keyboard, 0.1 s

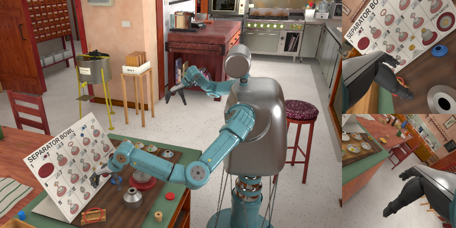R 23 687 1583, 0 100 0, -96 0 29, 96, tips 15 -12 123, 21 106 124, 4 106 125. L -278 777 915, 0 100 1, 96 0 -27, 92, tips 15 7 124, 21 -100 126, 4 -100 125. Base. Camera 1697, -1 44 90, 100 1 0

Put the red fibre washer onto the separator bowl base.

L> a11 f4 s13 q4
